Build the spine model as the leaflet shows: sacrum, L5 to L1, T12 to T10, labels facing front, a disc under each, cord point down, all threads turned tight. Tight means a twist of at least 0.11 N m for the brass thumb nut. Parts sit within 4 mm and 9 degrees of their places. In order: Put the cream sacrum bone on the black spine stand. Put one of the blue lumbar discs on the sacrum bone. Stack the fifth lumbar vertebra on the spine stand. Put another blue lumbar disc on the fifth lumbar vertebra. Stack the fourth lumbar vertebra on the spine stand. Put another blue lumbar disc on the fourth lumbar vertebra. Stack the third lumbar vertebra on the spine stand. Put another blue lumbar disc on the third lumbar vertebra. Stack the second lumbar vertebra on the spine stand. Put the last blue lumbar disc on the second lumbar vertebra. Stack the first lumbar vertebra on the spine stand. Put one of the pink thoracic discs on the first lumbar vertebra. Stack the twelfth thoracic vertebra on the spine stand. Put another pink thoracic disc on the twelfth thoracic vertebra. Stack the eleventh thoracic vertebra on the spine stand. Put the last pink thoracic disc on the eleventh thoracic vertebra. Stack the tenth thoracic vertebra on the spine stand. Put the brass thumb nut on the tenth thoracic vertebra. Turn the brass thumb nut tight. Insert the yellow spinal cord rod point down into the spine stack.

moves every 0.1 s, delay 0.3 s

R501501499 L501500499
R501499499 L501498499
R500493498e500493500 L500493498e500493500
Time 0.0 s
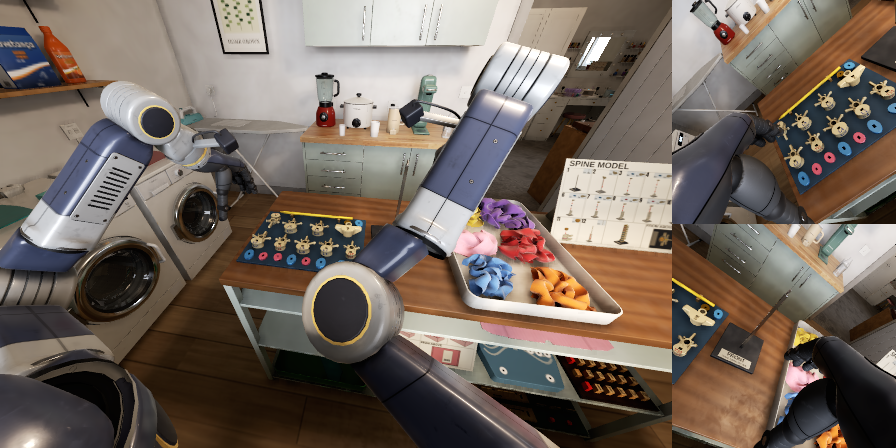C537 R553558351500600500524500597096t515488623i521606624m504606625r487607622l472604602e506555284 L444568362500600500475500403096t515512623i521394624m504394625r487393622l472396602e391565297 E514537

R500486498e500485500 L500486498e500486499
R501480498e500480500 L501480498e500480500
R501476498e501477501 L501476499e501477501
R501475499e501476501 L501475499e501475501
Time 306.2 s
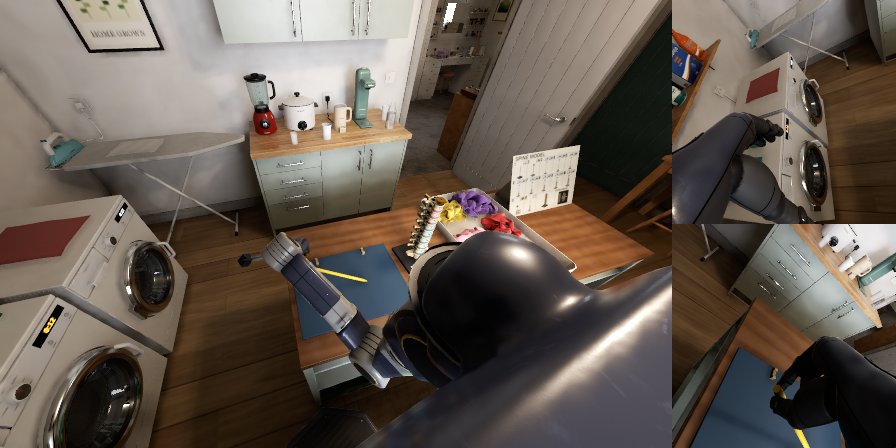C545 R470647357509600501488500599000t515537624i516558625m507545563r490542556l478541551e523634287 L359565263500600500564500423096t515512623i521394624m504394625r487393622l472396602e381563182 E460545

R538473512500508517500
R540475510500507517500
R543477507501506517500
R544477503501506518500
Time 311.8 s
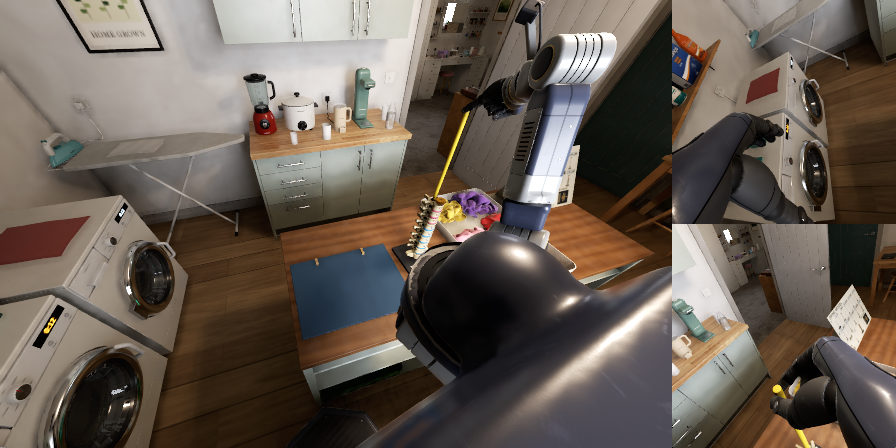C545 R584546399456565563582501557000t515537624i516558625m507545563r490542556l478541551e587585319 L359566263500600500564500423096t515512623i521394624m504394625r487393622l472396602e381563182 E460545

R501526499
R501533499
R501540499
R500543499e489532482
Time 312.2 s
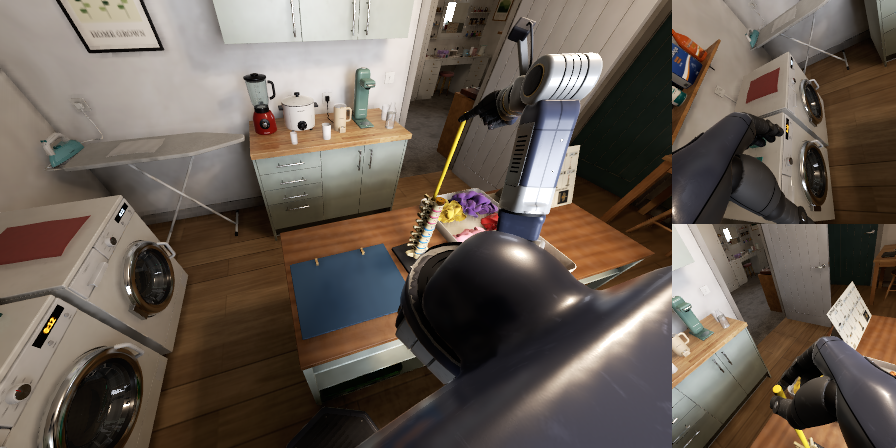C545 R584554399456564563582501557000t515537624i516558625m507545563r490542556l478541551e586593316 L359565263500600500564500423096t515512623i521394624m504394625r487393622l472396602e381563182 E460545

R500544499e488531480
R501544498e486530481
R501544498e478531485
R500544499e473529487
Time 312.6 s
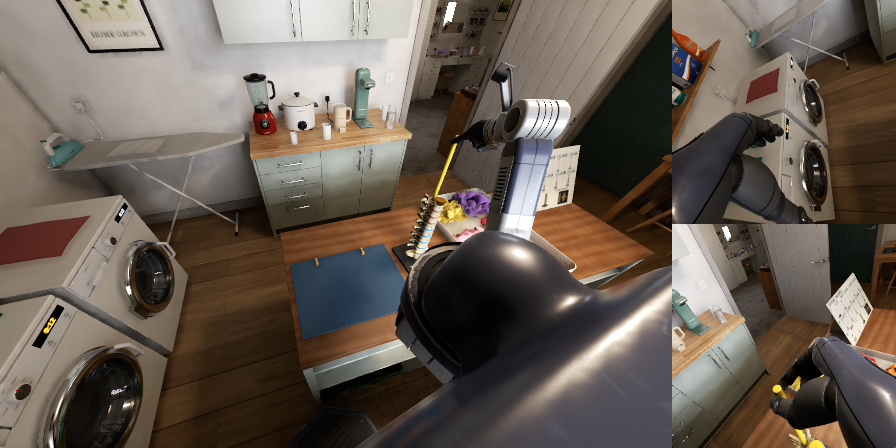C545 R584569399456565563582501557000t515537624i516558625m507545563r490542556l478541551e582603311 L359565263500600500564500423096t515512623i521394624m504394625r487393622l472396602e381563182 E460545

R500544500
R501544499
R501543499
R501541499
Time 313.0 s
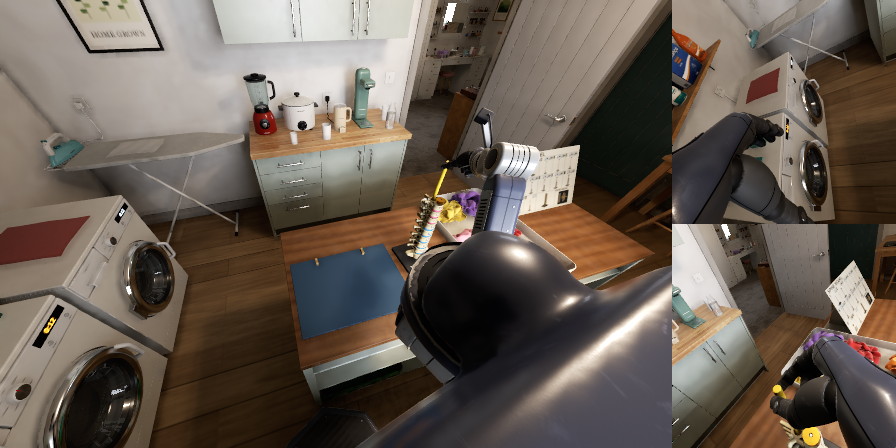C545 R584588399456564563582501557000t515537624i516558625m507545563r490542556l478541551e573617304 L359565263500600500564500423096t515512623i521394624m504394625r487393622l472396602e381563182 E460545

R501532499
R500521499
R500514499
R500510499t501509497i501491497r500501500
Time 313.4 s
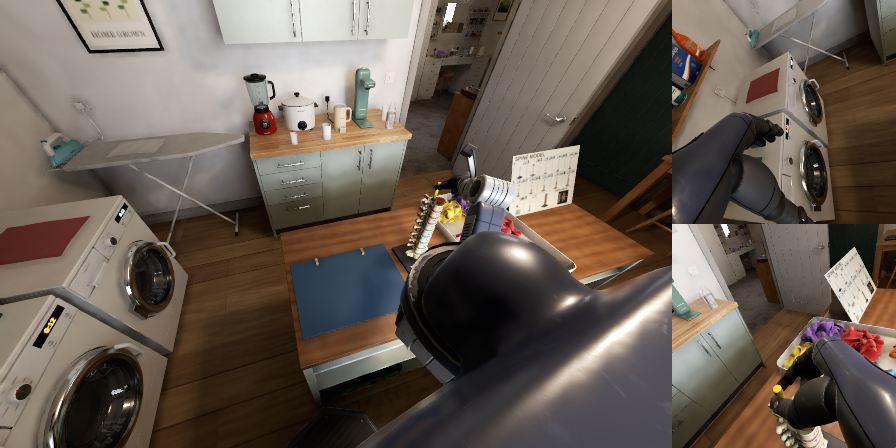C545 R584606399456564563582501557000t515537624i516558625m507545563r490542556l478541551e564625296 L359566263500600500564500423096t515512623i521394624m504394625r487393622l472396602e381563182 E460545

R501506499t500503499i500497499
Rt500499500i500501500r500499500
Rt500498500i500502500r500499500
Rt500497500i500503500
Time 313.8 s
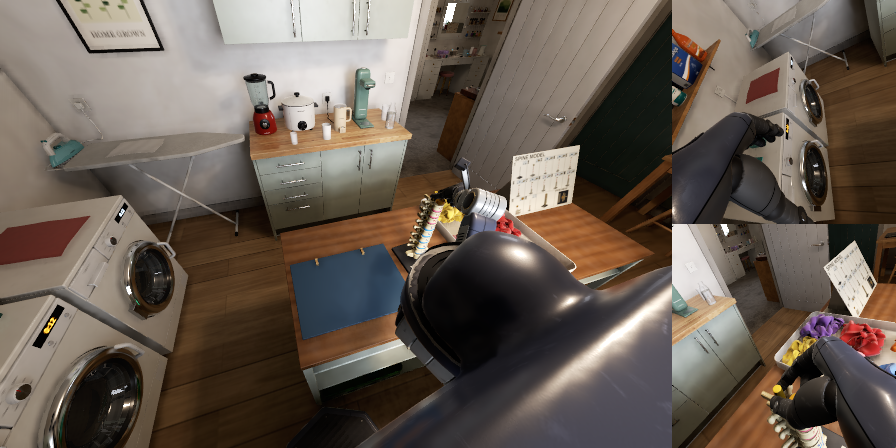C545 R584613399456564563582501557000t515537624i516558625m507545563r490542556l478541551e561628293 L359566263500600500564500423096t515512623i521394624m504394625r487393622l472396602e381563182 E460545

Rt500496500i499504500
Rt500494500i499506500m500498503r500500503l500499501
Ri499504500m500499503r500499503l501498505
Ri500502500m500499508r500499507l500499504
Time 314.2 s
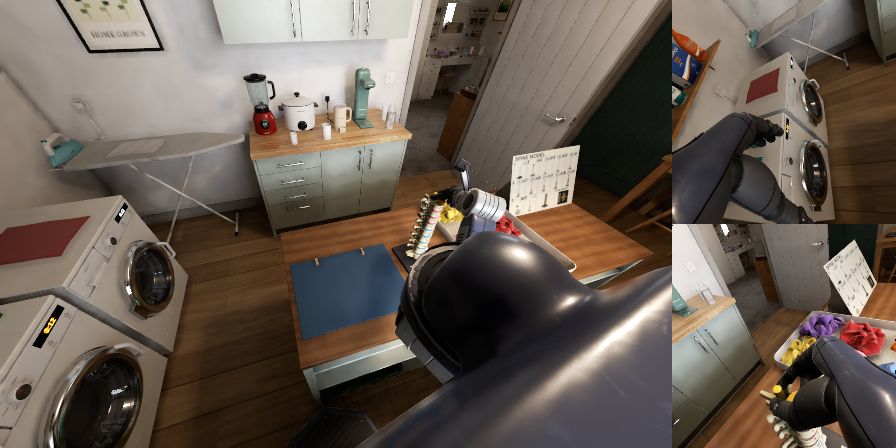C545 R584614399456564563582501557003t515534624i516560625m507545563r490542556l478541551e561628293 L359566263500600500564500423096t515512623i521394624m504394625r487393622l472396602e381563182 E460545

Rm500500505l500499503
Rl500501504
Rm500500502r500500502
Rr500500502
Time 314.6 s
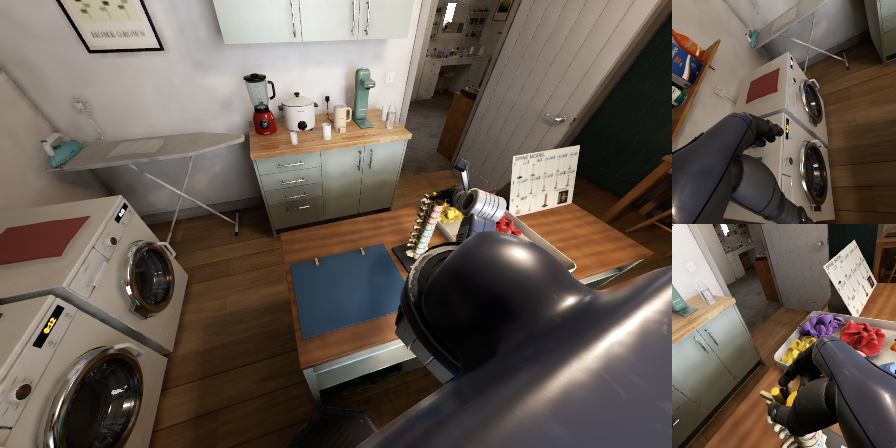C545 R584614399456564563582501557011t515529624i515565625m507543568r490541561l478539555e561628293 L359566263500600500564500423096t515512623i521394624m504394625r487393622l472396602e381563182 E460545

Rm500500502r500500502l500500501
Rm499500502
Rm499500502
Rm500500502l501499501
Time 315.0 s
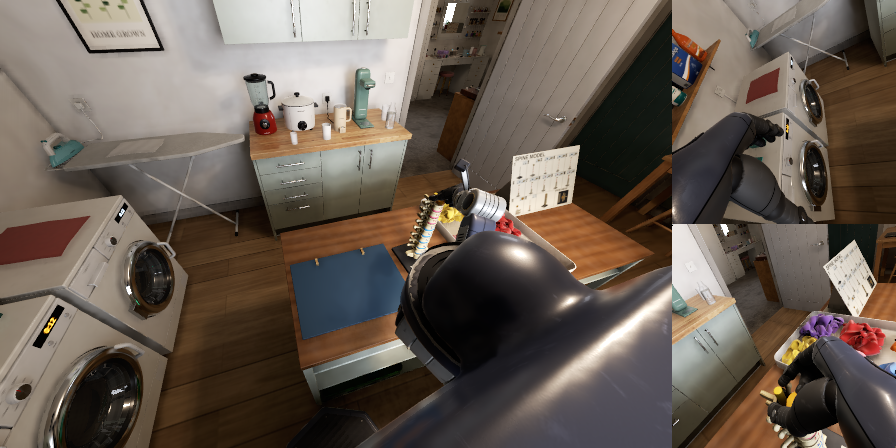C545 R584614399456564563582501557011t515528624i515565625m507543571r490540565l478540558e561628293 L359566263500600500564500423096t515512623i521394624m504394625r487393622l472396602e381563182 E460545

R501497498
R503490496
R508481489t500492500i499508500
R515475479t500483500i499517500e504497507
R520473472t500476500i500524500e501497509
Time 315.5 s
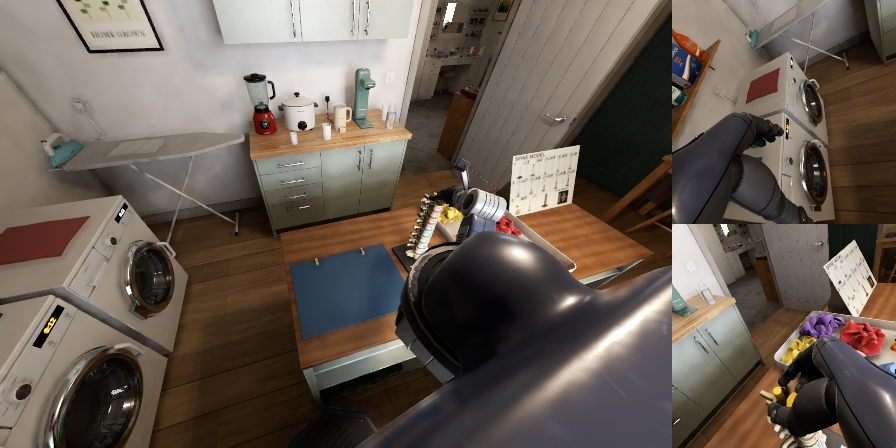C545 R584613399456564563582501557011t515528624i515565625m506543574r490540566l479539559e561628293 L359566263500600500564500423096t515512623i521394624m504394625r487393622l472396602e381563182 E460545

R521473469t500473500i500526500e505495508
R520476471t501475498i501524498e508494507
R516483478t501483498e506495507
R509490488t500491498e502496507
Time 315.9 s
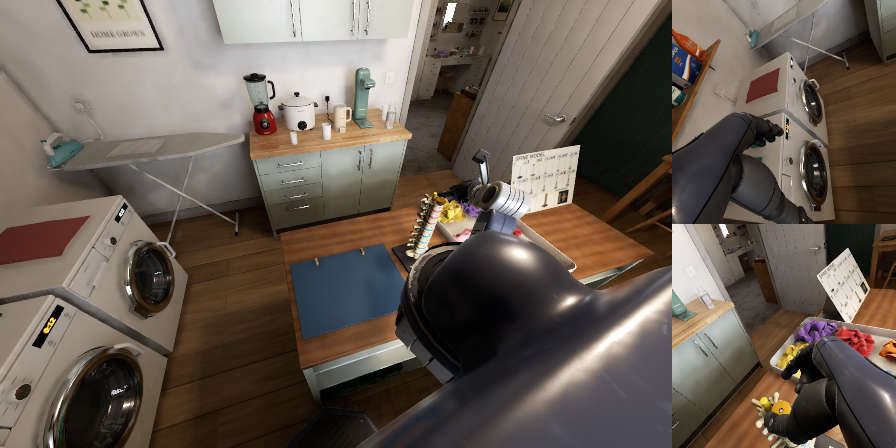C545 R591602390456564563582501557040t515510625i515585626m507543574r490540566l479539559e563626297 L359565263500600500564500423096t515512623i521394624m504394625r487393622l472396602e381563182 E460545

R503497495i500503499
R501501499i500501500
hold
hold
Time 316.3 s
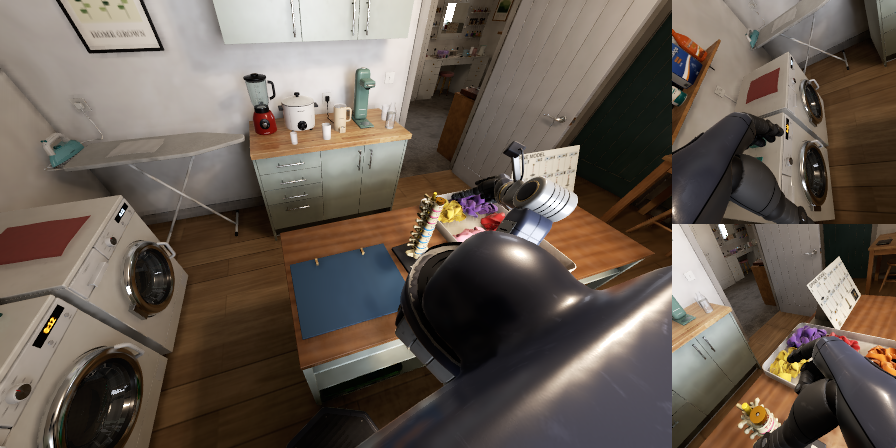C545 R596595382456564563582501557070t515489623i515604624m507543574r490540566l479539559e564624299 L359565263500600500564500423096t515512623i521394624m504394625r487393622l472396602e381563182 E460545

hold
hold
hold
hold
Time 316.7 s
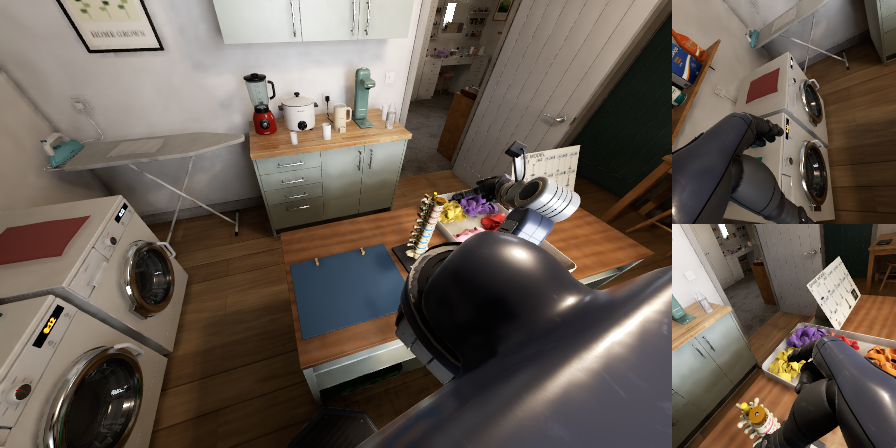C545 R597595382456564563582501557072t515488623i515606624m507543574r490540566l479539559e565624299 L359565263500600500564500423096t515512623i521394624m504394625r487393622l472396602e381563182 E460545

hold
hold
hold
hold
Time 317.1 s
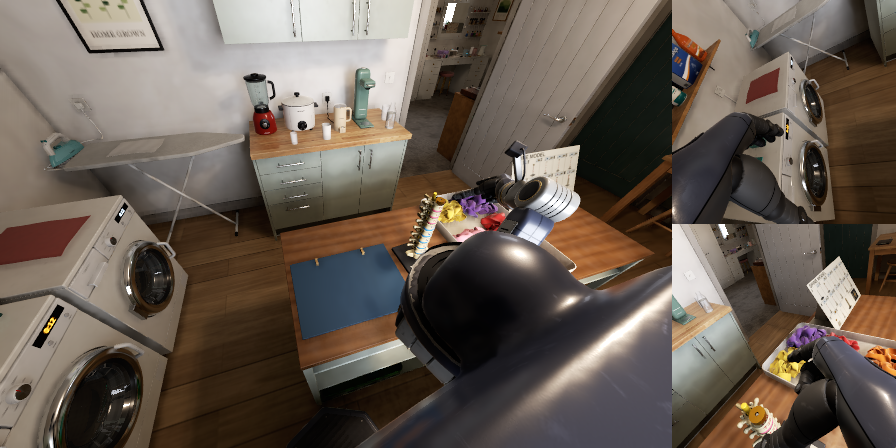C545 R597595382456564563582501557072t515488623i515606624m507543574r490540566l479539559e565624299 L359565263500600500564500423096t515512623i521394624m504394625r487393622l472396602e381563182 E460545

hold
hold
hold
hold
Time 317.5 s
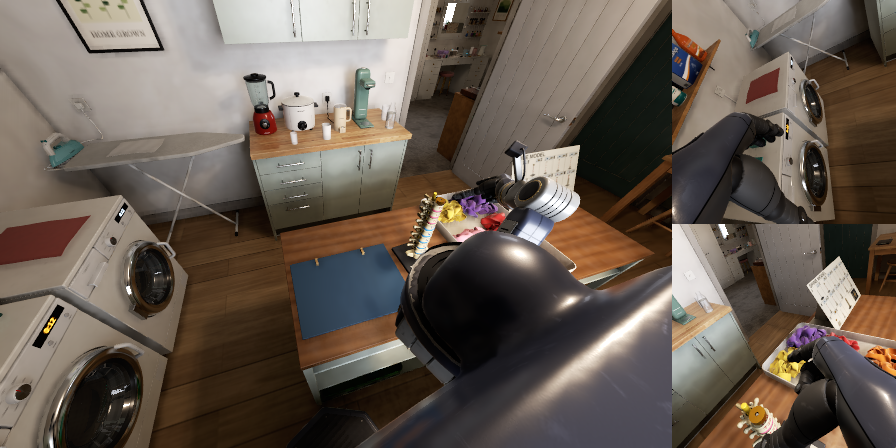C545 R597595382456564563582501557072t515488623i515606624m507543574r490540566l479539559e565624299 L359565263500600500564500423096t515512623i521394624m504394625r487393622l472396602e381563182 E460545

done
